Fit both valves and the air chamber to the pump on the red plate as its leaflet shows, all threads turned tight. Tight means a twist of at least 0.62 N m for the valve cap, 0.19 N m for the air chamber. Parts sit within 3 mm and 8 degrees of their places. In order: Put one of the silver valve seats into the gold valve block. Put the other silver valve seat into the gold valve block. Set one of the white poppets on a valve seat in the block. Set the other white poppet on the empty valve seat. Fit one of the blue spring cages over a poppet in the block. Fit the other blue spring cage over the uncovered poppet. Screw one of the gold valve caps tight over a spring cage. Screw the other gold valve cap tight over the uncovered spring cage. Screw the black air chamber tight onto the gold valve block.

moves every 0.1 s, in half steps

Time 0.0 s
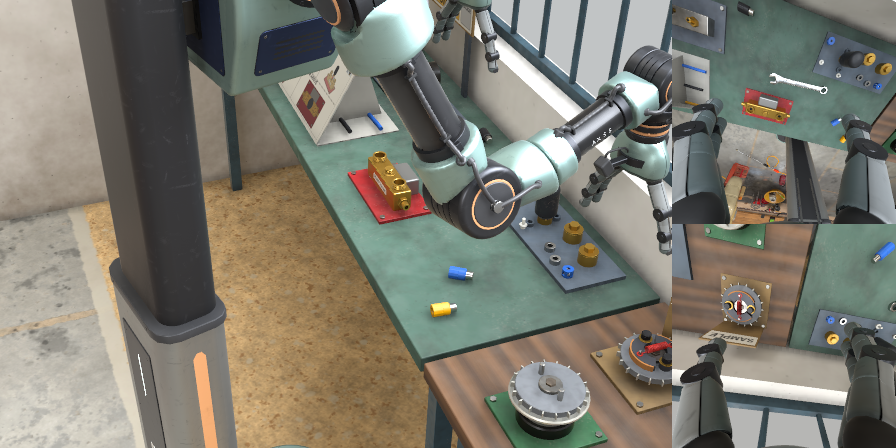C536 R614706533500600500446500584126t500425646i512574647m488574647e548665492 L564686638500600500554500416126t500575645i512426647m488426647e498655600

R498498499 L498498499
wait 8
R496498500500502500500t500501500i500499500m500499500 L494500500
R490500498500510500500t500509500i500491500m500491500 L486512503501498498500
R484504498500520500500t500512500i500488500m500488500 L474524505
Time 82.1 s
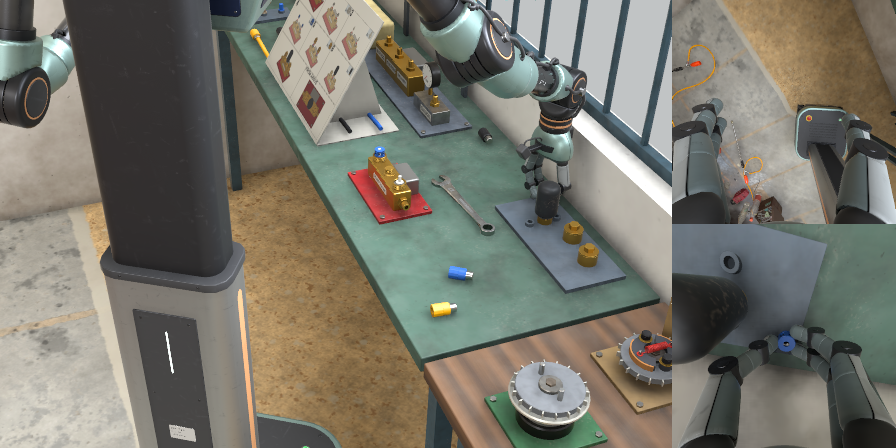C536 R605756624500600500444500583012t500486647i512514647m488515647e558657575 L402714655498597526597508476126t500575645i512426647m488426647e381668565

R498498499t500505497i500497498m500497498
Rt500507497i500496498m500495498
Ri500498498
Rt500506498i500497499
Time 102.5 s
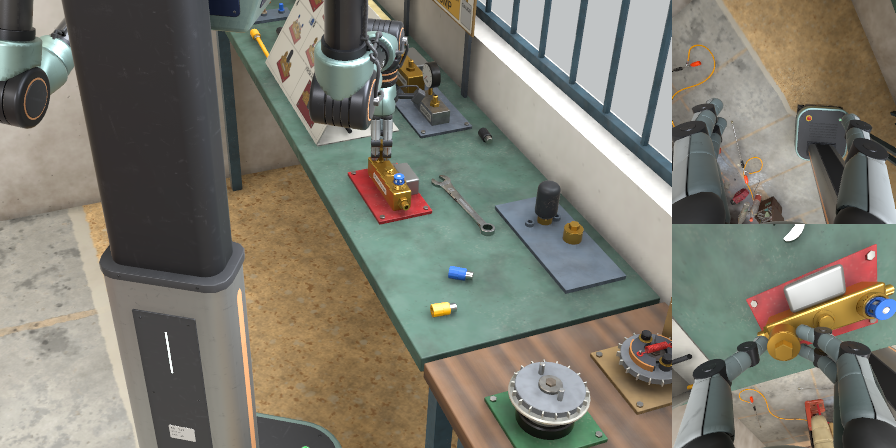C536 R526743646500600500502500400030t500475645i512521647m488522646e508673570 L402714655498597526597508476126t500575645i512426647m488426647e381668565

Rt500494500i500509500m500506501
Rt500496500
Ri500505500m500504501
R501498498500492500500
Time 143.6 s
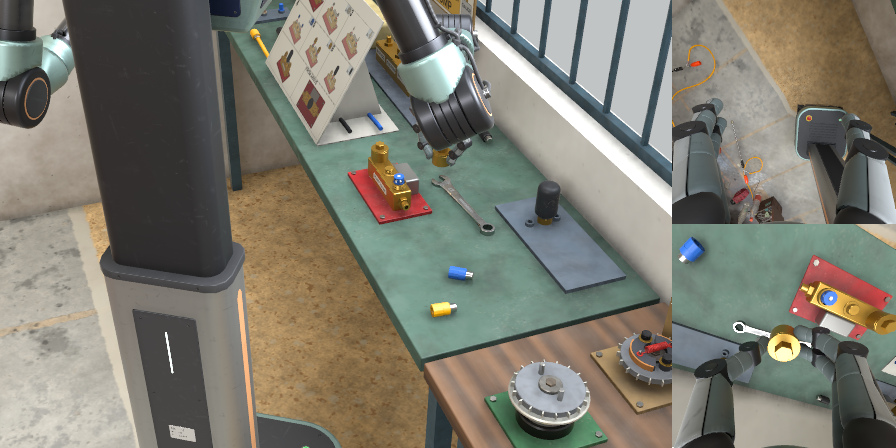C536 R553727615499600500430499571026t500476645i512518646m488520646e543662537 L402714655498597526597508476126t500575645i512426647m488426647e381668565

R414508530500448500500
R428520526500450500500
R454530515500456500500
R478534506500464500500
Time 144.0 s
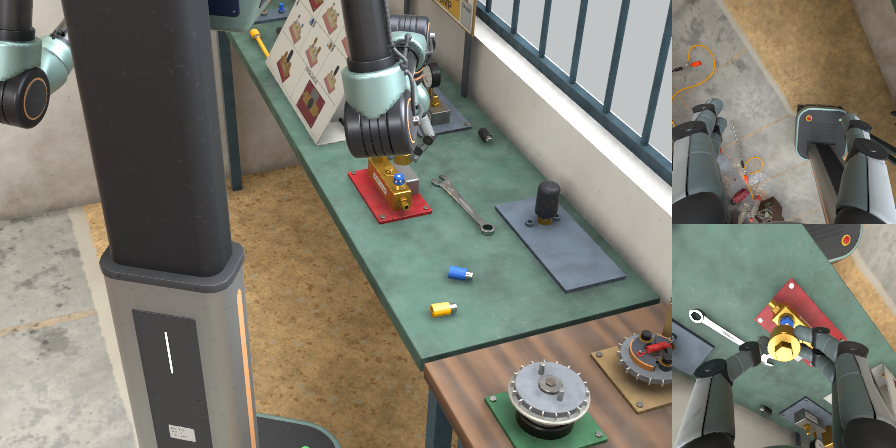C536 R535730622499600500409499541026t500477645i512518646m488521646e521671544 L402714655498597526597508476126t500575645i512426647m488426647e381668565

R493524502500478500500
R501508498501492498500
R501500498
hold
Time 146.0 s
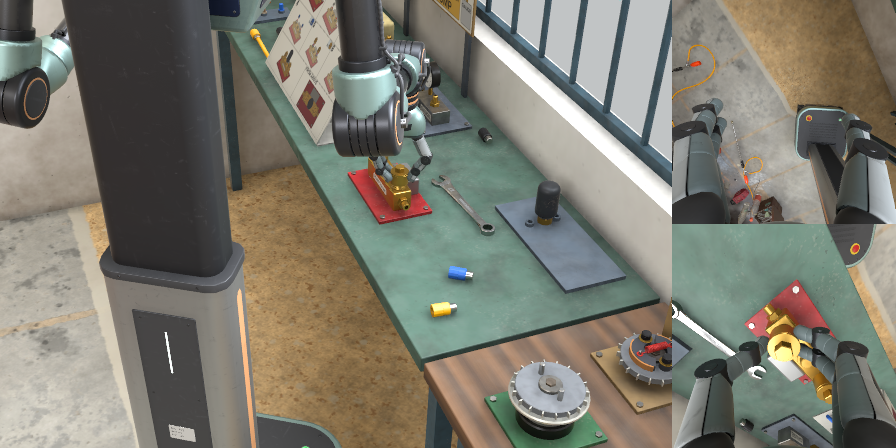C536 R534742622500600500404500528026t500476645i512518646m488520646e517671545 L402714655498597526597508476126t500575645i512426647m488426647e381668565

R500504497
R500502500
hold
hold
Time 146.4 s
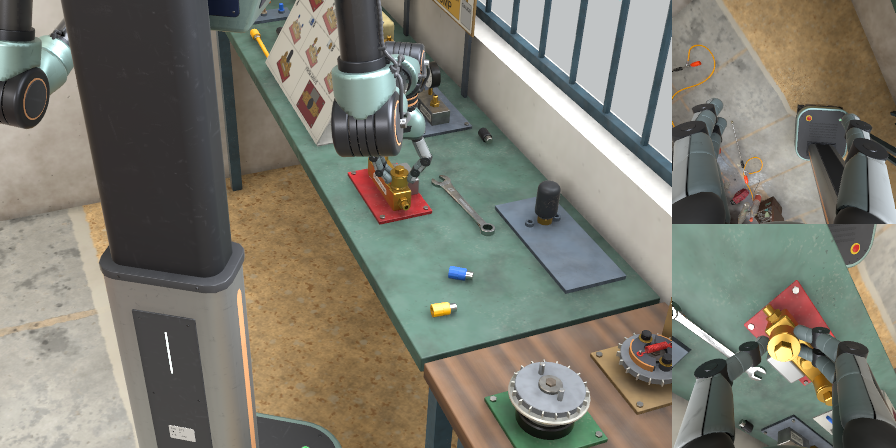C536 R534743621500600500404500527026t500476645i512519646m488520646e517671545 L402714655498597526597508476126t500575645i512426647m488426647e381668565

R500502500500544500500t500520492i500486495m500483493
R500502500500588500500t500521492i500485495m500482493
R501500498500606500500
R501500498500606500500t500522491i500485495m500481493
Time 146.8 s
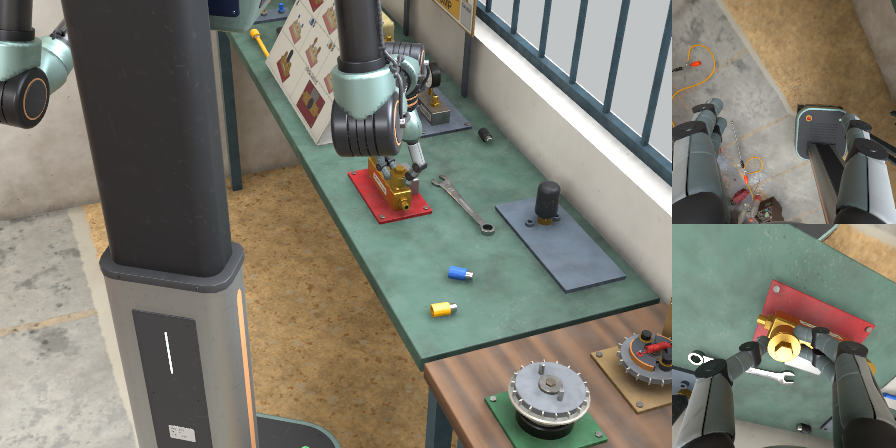C536 R534743622500600500438500578025t500477645i512518646m488520646e517671545 L402714655498597526597508476126t500575645i512426647m488426647e381668565

R501502498500608500500
R501500498500608500500t500521491
R502500497500606500500
R502502497500604500500
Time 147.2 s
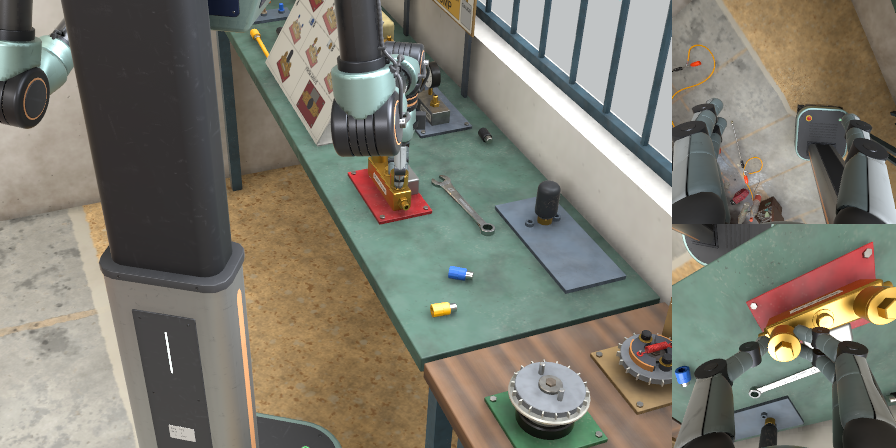C536 R534743622500600500502500600025t500477645i512518646m488520646e517671545 L402714655498597526597508476126t500575645i512426647m488426647e381668565

R502500497500608500500
R501500496500608500500
R501502496499606502500
R502500494499606502500
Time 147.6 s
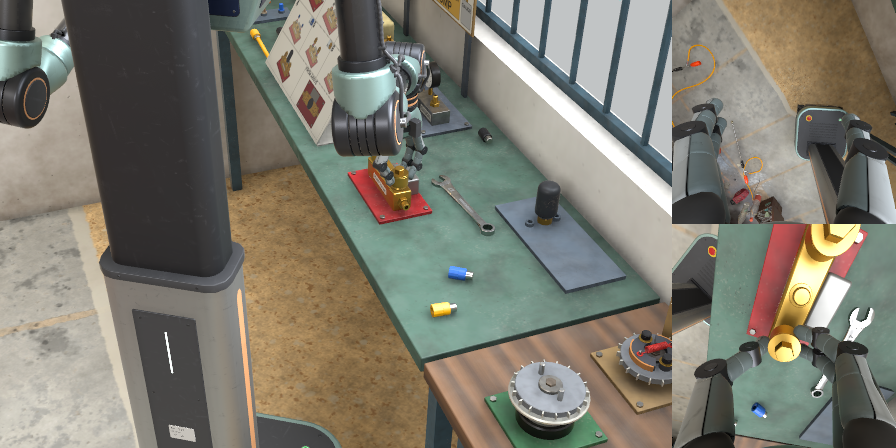C536 R534743622499600501580500561025t500477644i512518646m488520646e517671545 L402714655498597526597508476126t500575645i512426647m488426647e381668565

R502500494498606499500
R500502493498608499500
R500500493499604502500
R500500493499606502500
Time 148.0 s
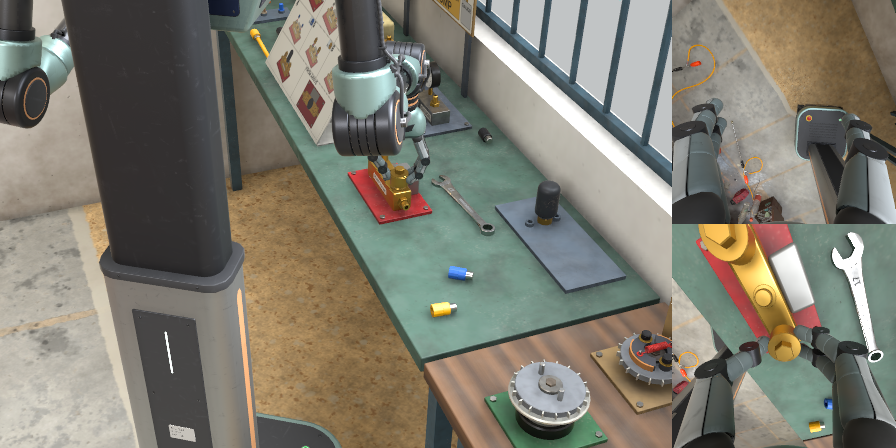C536 R534743622500600500599500485025t500477645i512518646m488520646e518671545 L402714655498597526597508476126t500575645i512426647m488426647e381668565

R499502494499608502500
R498500493500606500500
R498500493500608500500
R498502493499608502500
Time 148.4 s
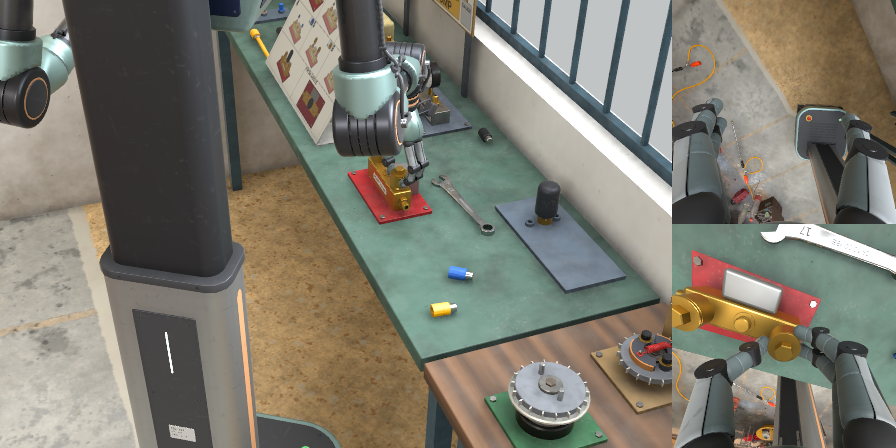C536 R534743622500600501566500425025t500477645i512518646m488520646e517671545 L402714655498597526597508476126t500575645i512426647m488426647e381668565

R498500493499608502500
R496502495499598502500t500516494i500488496m500486495
R496502495500564500500t500506499i500496499m500495499
R496500495500524500500t500499500i500501500m500501500
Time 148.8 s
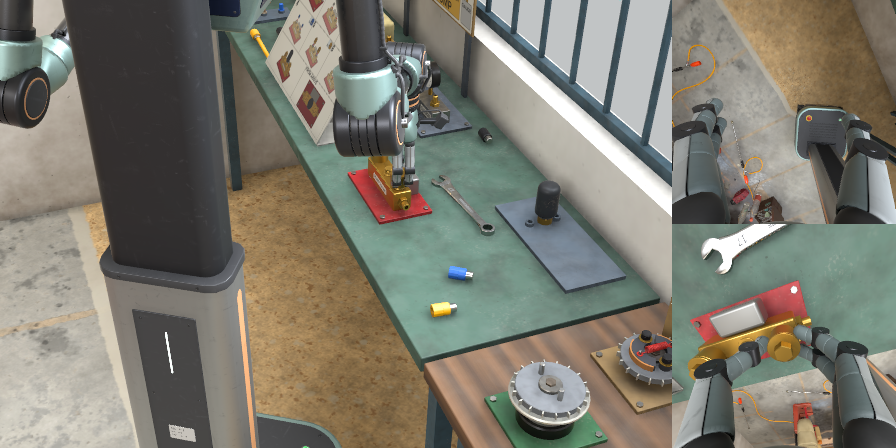C536 R535743622500600501505501400026t500476645i512518646m488520646e518671545 L402714655498597526597508476126t500575645i512426647m488426647e381668565

Rt500498500i500502500m500502500
Rt500498499i500504500m500504500
Rt500497500i500504500m500504500
Rt500495500i500510500m500506500
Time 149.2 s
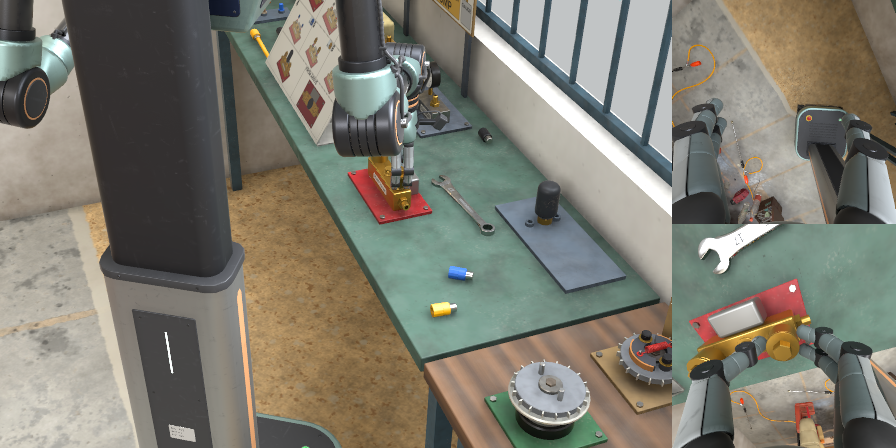C536 R534744622500600500504500400034t500472645i512523646m488524646e517671545 L402714655498597526597508476126t500575645i512426647m488426647e381668565

Rt500494500i500508500m500505500
Rt500497500
Rt500500501m500502500
R501500498
hold
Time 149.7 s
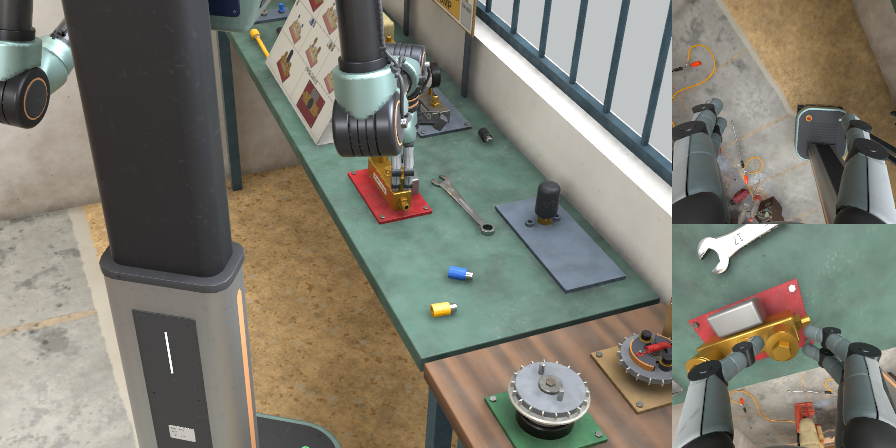C536 R534744621500600500505500400043t500469646i512530646m488529646e517671545 L402714655498597526597508476126t500575645i512426647m488426647e381668565

hold
hold
R500500500500454500500
R500500500500408500500
R500498500500394500500
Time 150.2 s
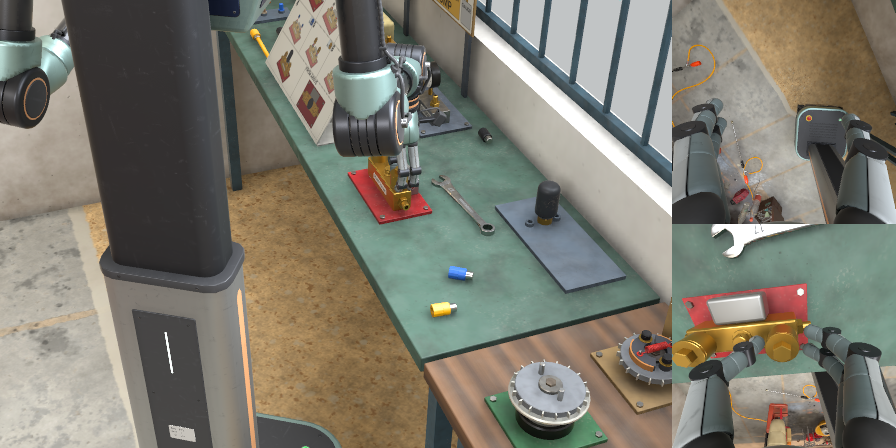C536 R534744621500600500537500407043t500469646i512530646m488529646e518671545 L402714655498597526597508476126t500575645i512426647m488426647e381668565

R498498499500390500500
R498498499500392500500
R500500497500388500500
R501500498500392500500
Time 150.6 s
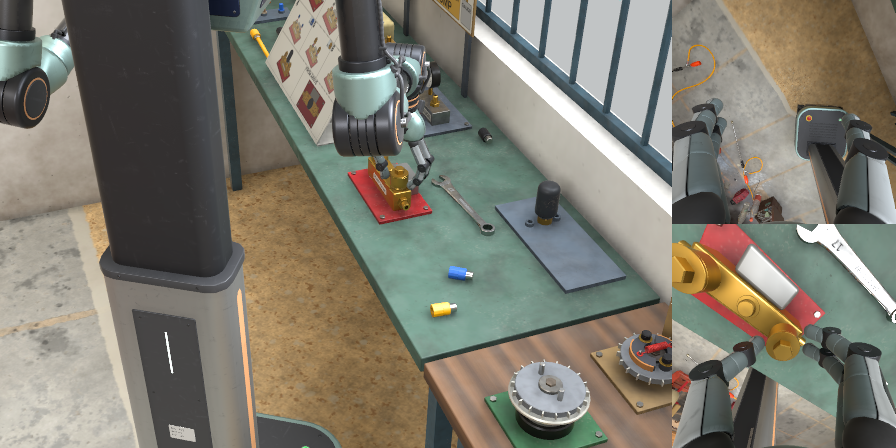C536 R534744622500600500593500464043t500469646i512530646m488529646e517671545 L402714655498597526597508476126t500575645i512426647m488426647e381668565

R501500498500390500500
R500498500502390501500
R500498500502390501500
R498498499500392500500
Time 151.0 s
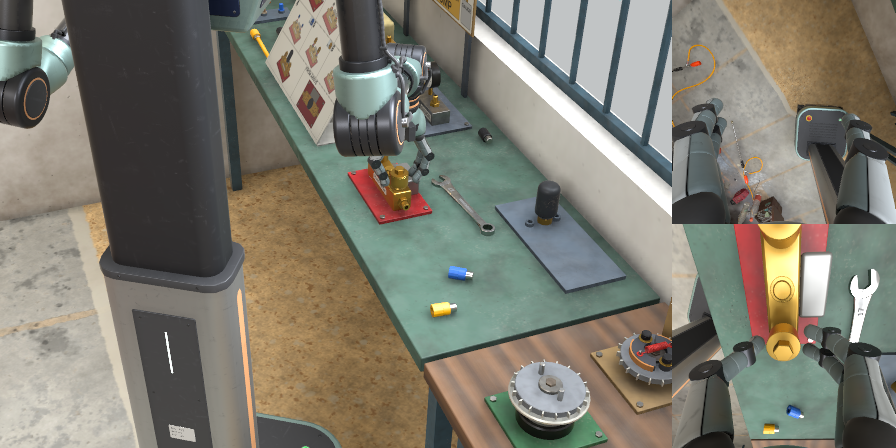C536 R534744622500600500589500545043t500469646i512530646m488529646e518671545 L402714655498597526597508476126t500575645i512426647m488426647e381668565

R498500499500390500500
R500500500500390500500
R501500498500392500500
R501498498500390500500
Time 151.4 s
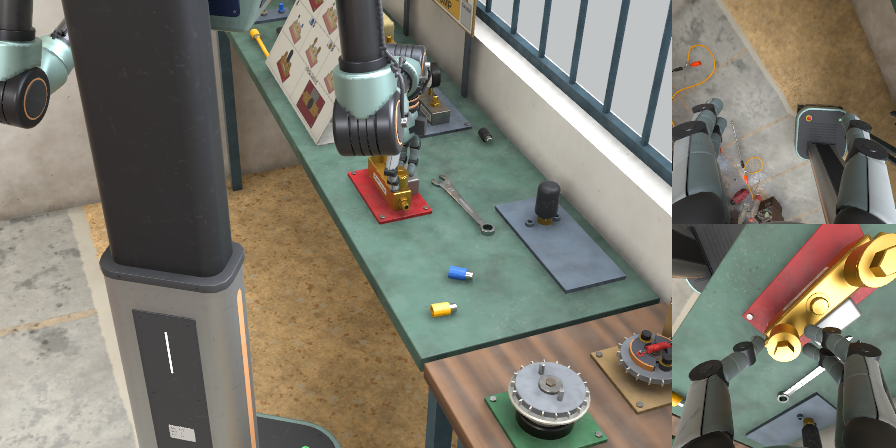C536 R534744622500600500528500596043t500469646i512530646m488529646e518671546 L402714655498597526597508476126t500575645i512426647m488426647e381668565

R498498499500390500500
R498498499502390501500
R500500500502390501500
R501500498500390500500
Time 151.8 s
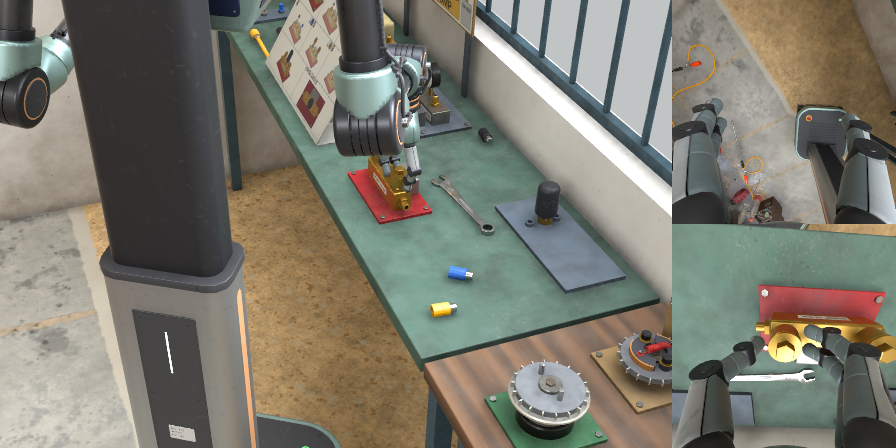C536 R534744622499600500448500586043t500469646i512530646m488529646e518671545 L402714655498597526597508476126t500575645i512426647m488426647e381668565

R500500500500390500500
R500498500500392500500
R500498500501392498500
R498498499501388498500
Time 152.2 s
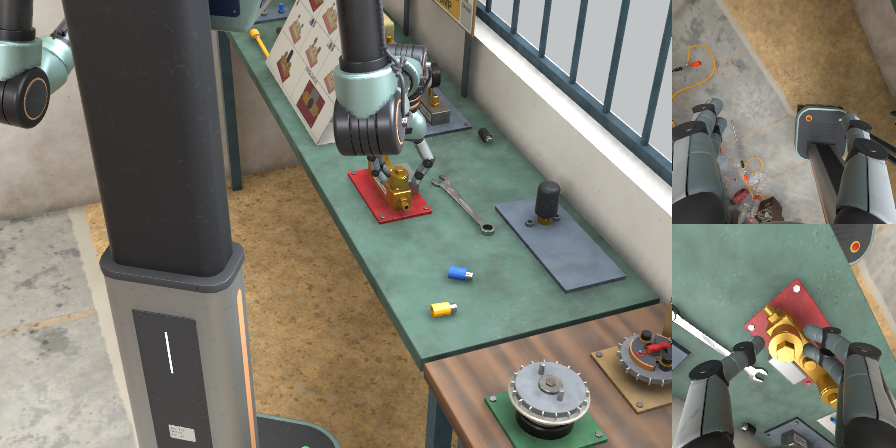C536 R535744622500600500402500519043t500469646i512530646m488529646e518671546 L402714655498597526597508476126t500575645i512426647m488426647e381668565

R500500497500390500500t500505499i500496500m500497500
R500500497500390500500m500496500
R500500500500390500500t500505500i500496501
R500498500500390500500t500504500i500496500m500496500
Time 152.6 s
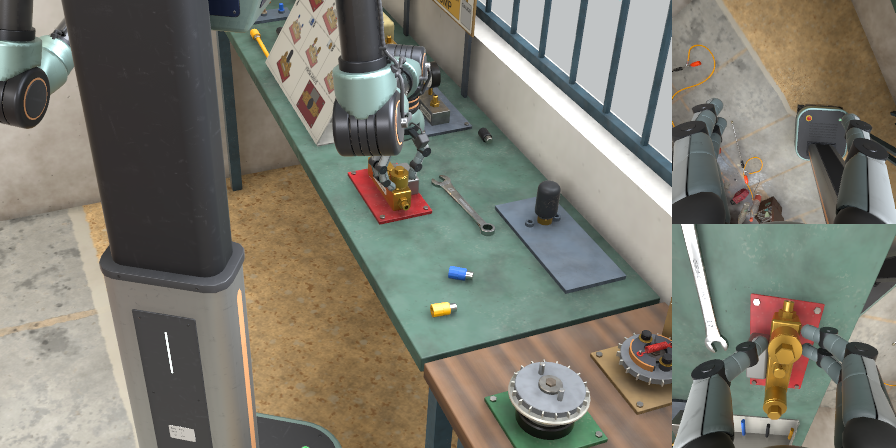C536 R535744622500600500419500441035t500474645i512526646m488526646e518671546 L402714655498597526597508476126t500575645i512426647m488426647e381668565

R500498500500396500500t500504500i500495500m500496500
R500498497500436500500t500504500i500495500m500496501
R498500499500484500500t500507498i500494499m500495499
R500500497500542500500t500523490i500483494m500483494
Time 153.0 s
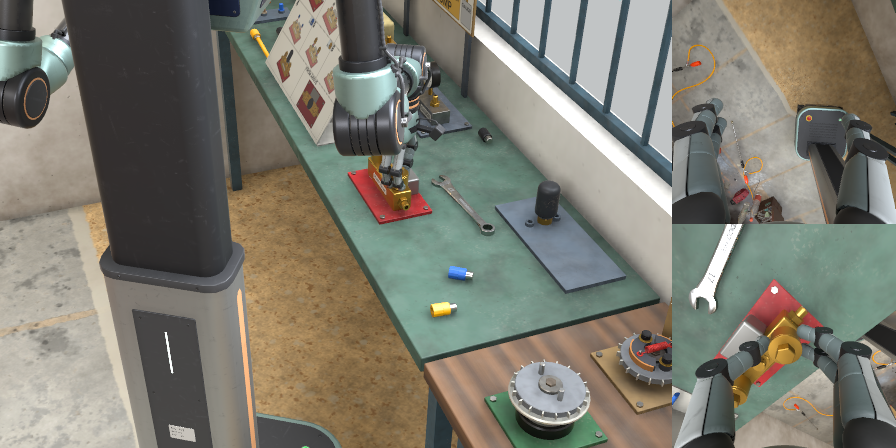C536 R535744622500600500456500410029t500476646i512522647m488523647e518671546 L402714655498597526597508476126t500575645i512426647m488426647e381668565

R500500497500588500500t500533482i500475489m500475489
R498498499500606500500t500529486i500480491m500478491
R498498499500612500500i500480492m500478492
R498498499500608500500t500529486i500479492m500477491
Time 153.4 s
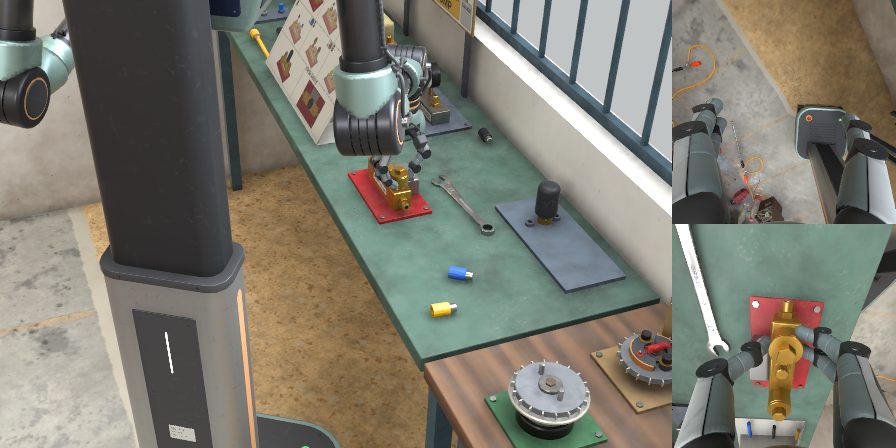C536 R535745622500600499407500464025t500479644i512520646m488522646e518671546 L402714655498597526597508476126t500575645i512426647m488426647e381668565

R499498502500608500500
R499498502501610498500t500526488i500481493m500479492
R500498503501612498500
R500498503500610500500t500527488i500480493m500478492
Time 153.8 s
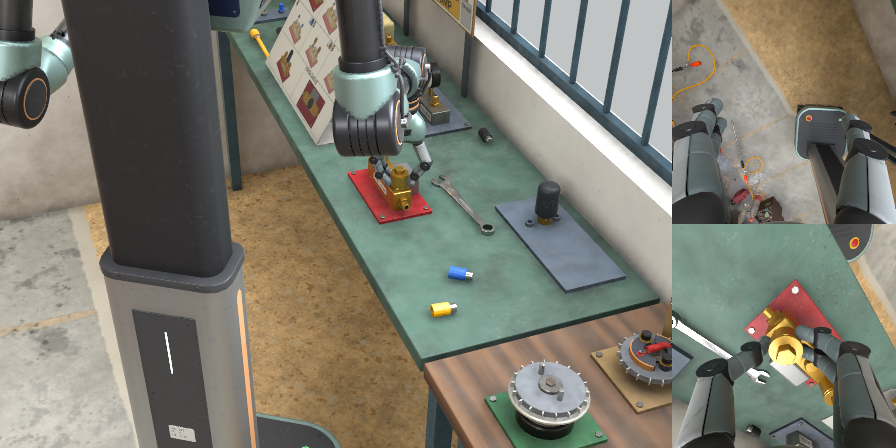C536 R534745621500600500406500534025t500479644i512520646m488522646e518671545 L402714655498597526597508476126t500575645i512426647m488426647e381668565

R502498504500612500500
R503498502501608498500
R503498502501610498500m500479492
R503498502500610500500
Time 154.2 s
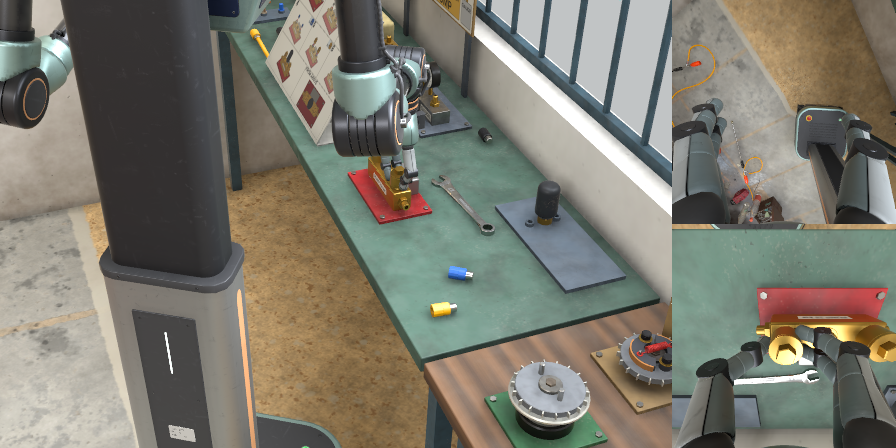C536 R534745621499600500472500596025t500479644i512520646m488522646e518671545 L402714655498597526597508476126t500575645i512426647m488426647e381668565

R505498504500608500500t500525489i500481493
R506498502498610499500i500482493m500480493
R506498502498612499500
R507498500500610497500t500525489m500481493
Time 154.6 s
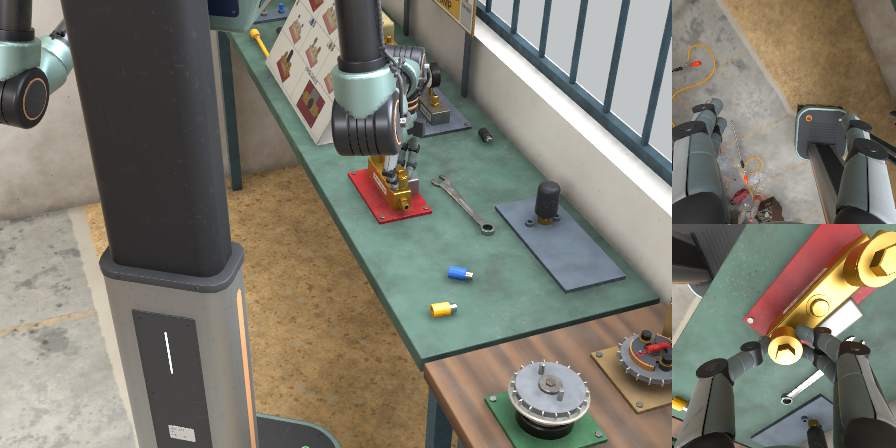C536 R534745622499600500541501591025t500478645i512520646m488521646e517671546 L402714655498597526597508476126t500575645i512426647m488426647e381668565

R506498499500612497500i500483494
R507498498500610500500
R507498498500612500500t500524490i500484494
R507498498498610499500
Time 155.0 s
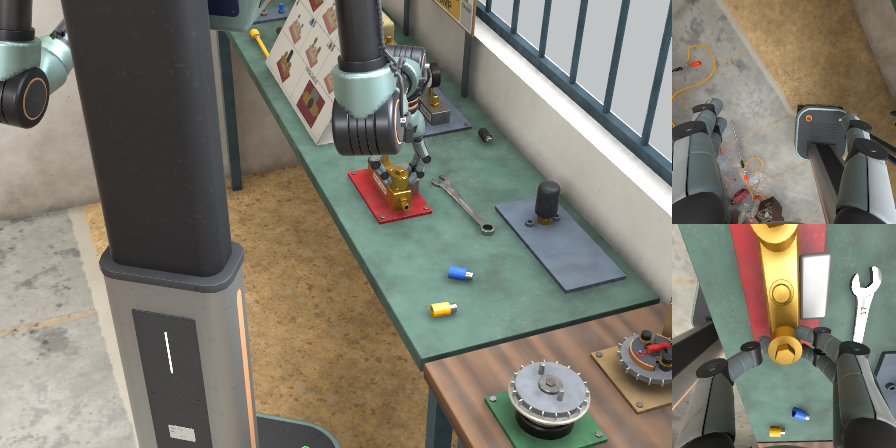C536 R534745622499600500598501521025t500478645i512520646m488521646e518671546 L402714655498597526597508476126t500575645i512426647m488426647e381668565

R505498496498610499500
R505498496498608499500
R504498495500610500500t500524490i500485495m500482494
R504498495500612500500m500483494
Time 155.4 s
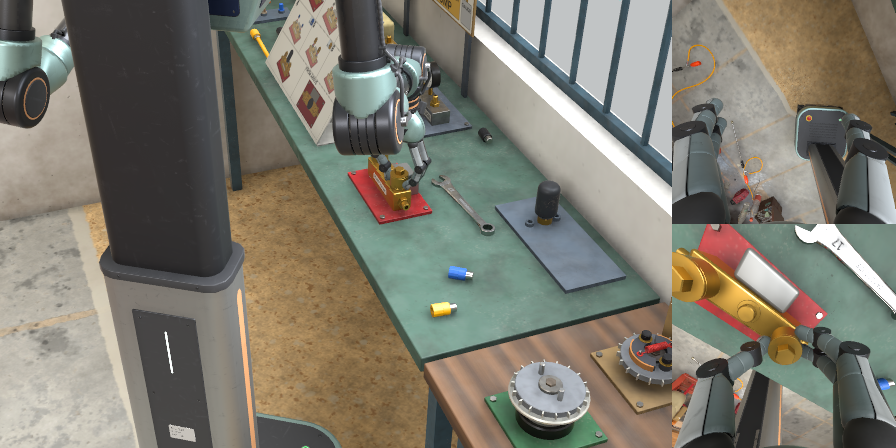C536 R534745622499600500587501451025t500478645i512520646m488521646e518671546 L402714655498597526597508476126t500575645i512426647m488426647e381668565

R502498494498612499500t500523490
R502498494498612499500
R501498496498602499500t500518494i500489497m500487496
R501498496500564500500t500506498i500496499m500495499
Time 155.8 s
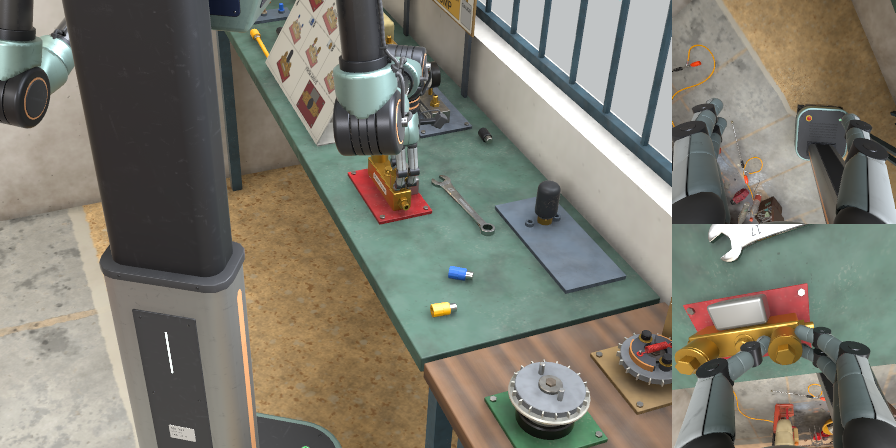C536 R535745622500600500514500401025t500478645i512520646m488521646e518671546 L402714655498597526597508476126t500575645i512426647m488426647e381668565

Rt500499500i500501500m500501500
Rt500498500i500502500m500502500
R500498497500500500500t500497500i500503500m500503500
Rt500497500i500504500m500504500
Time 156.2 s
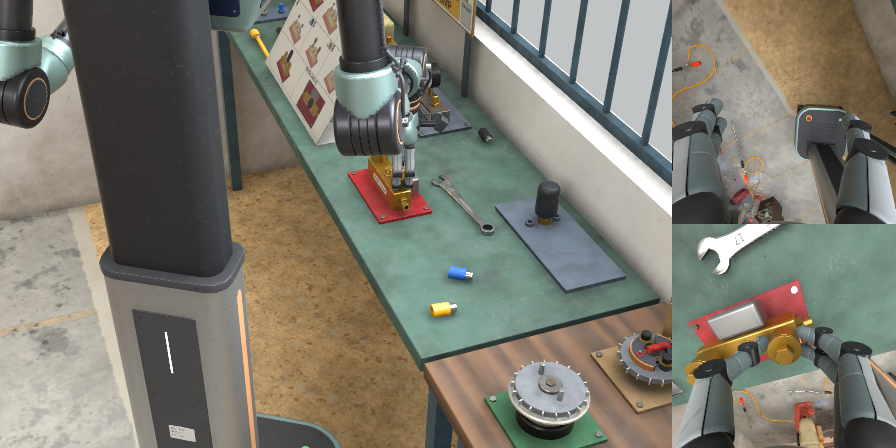C536 R535745622499600500505500400031t500475645i512522646m488524646e518671546 L402714655498597526597508476126t500575645i512426647m488426647e381668565

Rt500494500i500507500m500505500
hold
Rt500497500m500503500
R500500500500492500500i500502500
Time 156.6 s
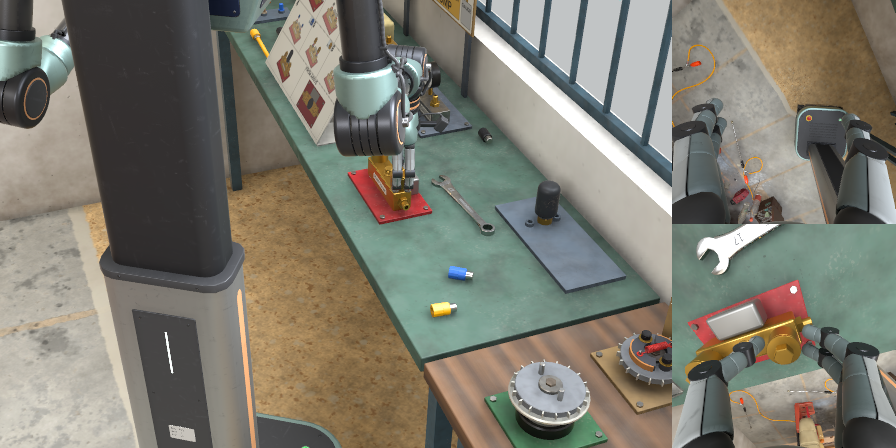C536 R535745622499600500505500400042t500469645i512528646m488528646e518671546 L402714655498597526597508476126t500575645i512426647m488426647e381668565

R500500500500454500500
R498498499500414500500
R498498499500396500500
R500498497501390498500
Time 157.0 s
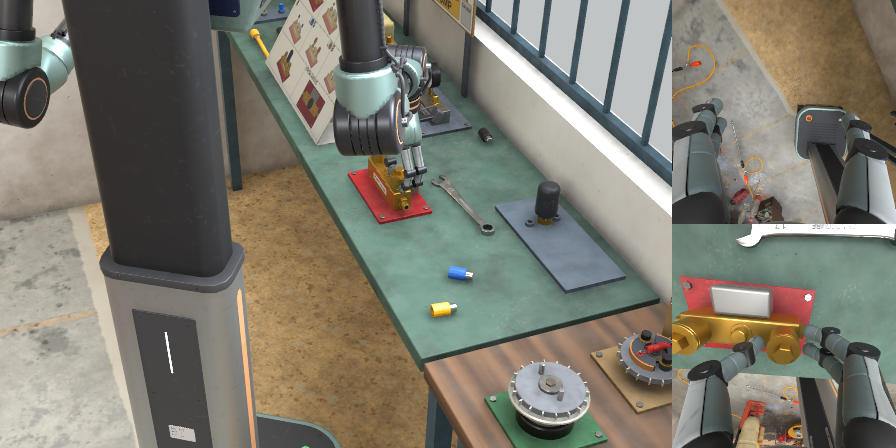C536 R535745622499600500546500411042t500469645i512529646m488529646e518671546 L402714655498597526597508476126t500575645i512426647m488426647e381668565

R501498498501390498500
R498498499500390500500
R498498499500390500500
R498500499500390500500
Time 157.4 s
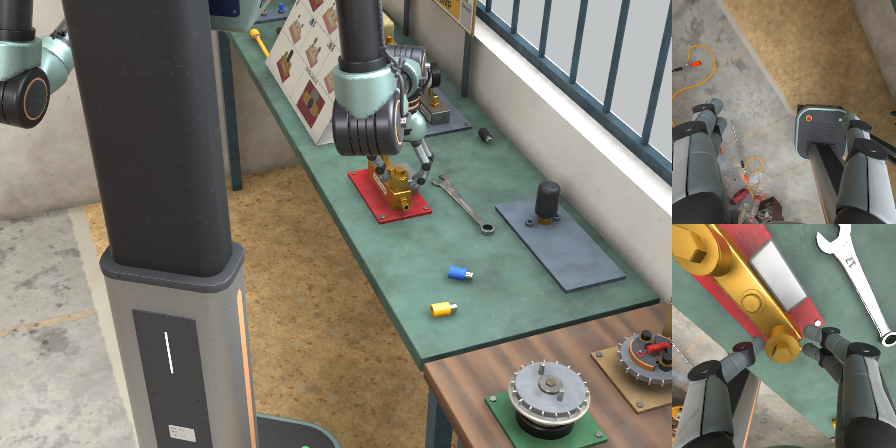C536 R535745622500600500599500484042t500469645i512529646m488529646e517671546 L402714655498597526597508476126t500575645i512426647m488426647e381668565

R500500500500390500500
R500498500500390500500
R500498497500392500500
R500498497499390502500
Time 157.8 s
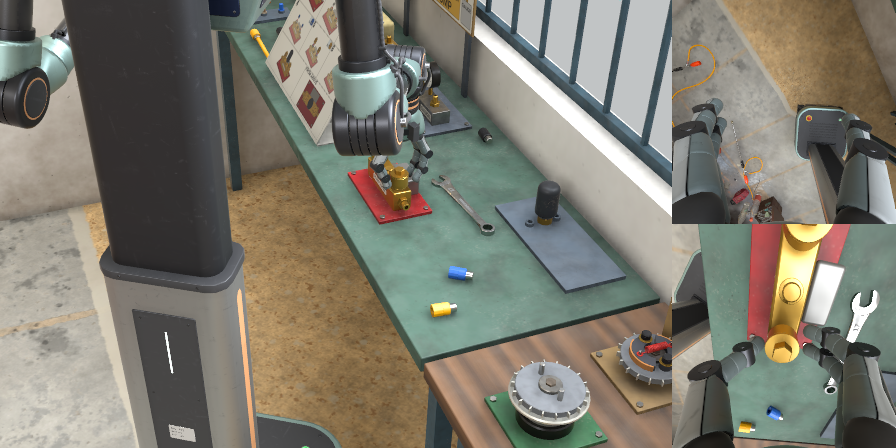C536 R535745622500600500578500562042t500469645i512529646m488529646e517671546 L402714655498597526597508476126t500575645i512426647m488426647e381668565

R500498500499390502500
R500498500502390501500
R500500497502390501500
R500500497500392500500
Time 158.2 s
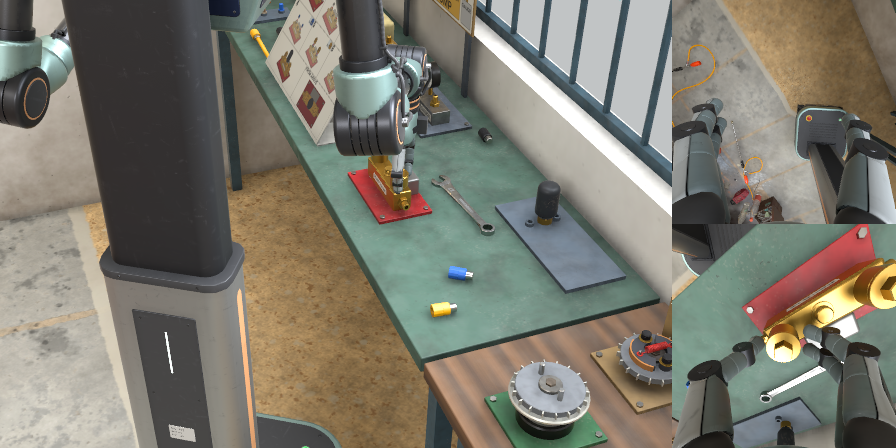C536 R535745622499600500507500600042t500469645i512529646m488529646e518671546 L402714655498597526597508476126t500575645i512426647m488426647e381668565

R501498498500390500500
R500498500500390500500
R500498500501390498500
R498498499500392500500
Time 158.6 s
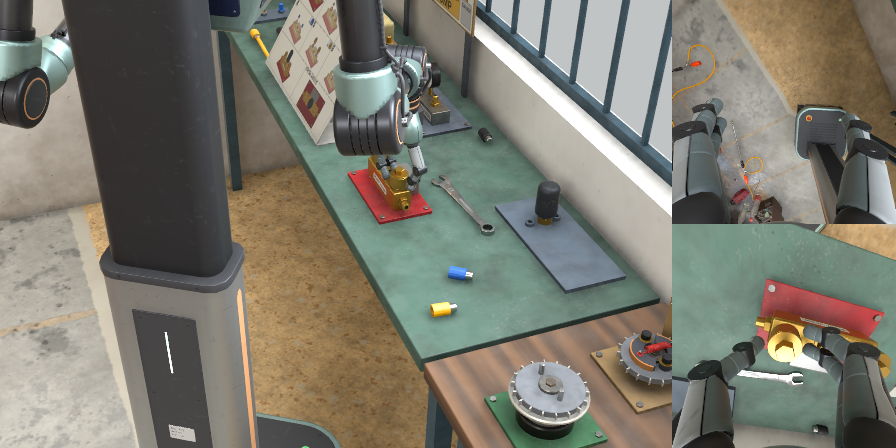C536 R535745622500600500432500573042t500469645i512529646m488529646e518671546 L402714655498597526597508476126t500575645i512426647m488426647e381668565

R498498499500388500500
R498500499502390501500
R500500497500392500500
R501498498500392500500t500504500i500496500m500496500
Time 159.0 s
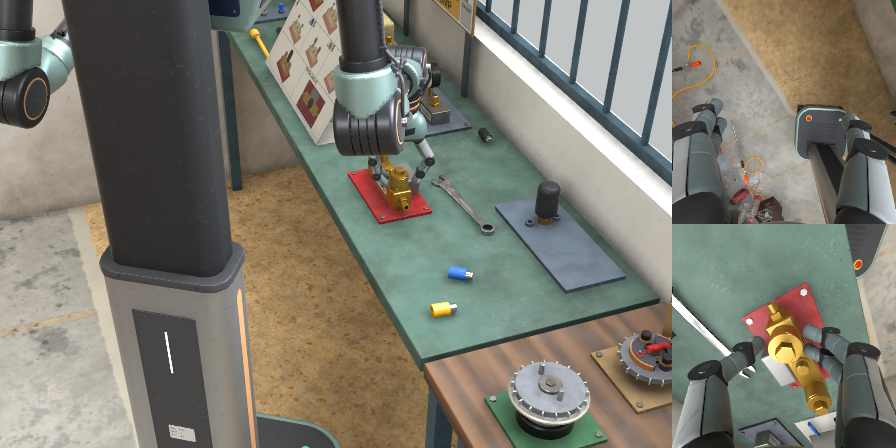C536 R535745622500600500400500499042t500469645i512529646m488529646e518671546 L402714655498597526597508476126t500575645i512426647m488426647e381668565

R500498500500390500500
R498498499500392500500t500505500i500496500m500496500
R498498499500390500500t500504500i500496500m500496500
R501498498502396501500t500504500i500496500m500496500
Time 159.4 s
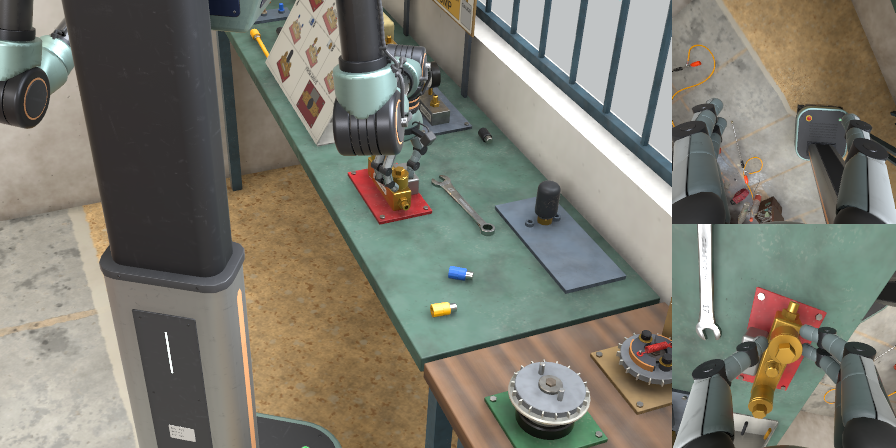C536 R535745622500600499425499434034t500474645i512525646m488525646e518671546 L402714655498597526597508476126t500575645i512426647m488426647e381668565

R501500498502434501500t500504500i500496500m500496500
R500500497501486498500t500512496i500492498m500491498
R498498499500544500500t500528487i500479492m500478492
R498498499500586500500t500539477i500471486m500469485
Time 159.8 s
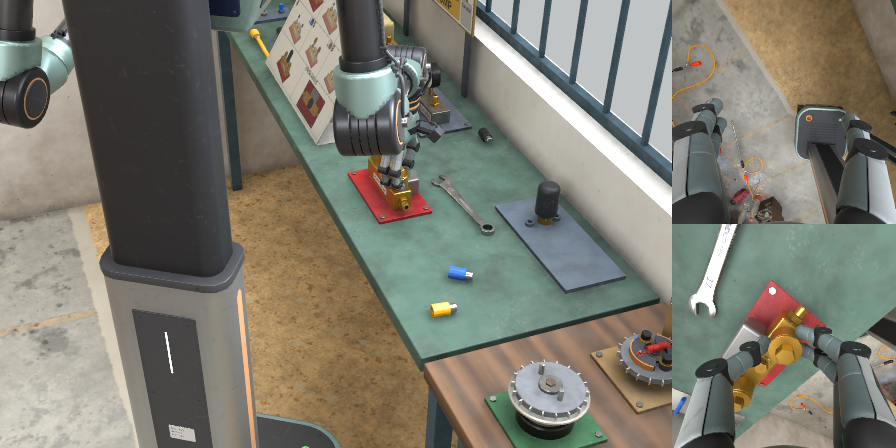C536 R535745622500600500444500417026t500478645i512520646m488522646e518671546 L402714655498597526597508476126t500575645i512426647m488426647e381668565

R498498499500604500500t500533482i500477490m500473488
R498498499500608500500t500528487i500480493m500476491
R497498500500610500500t500524490i500483494m500479493
R499498502500612500500t500526488i500481493m500477491
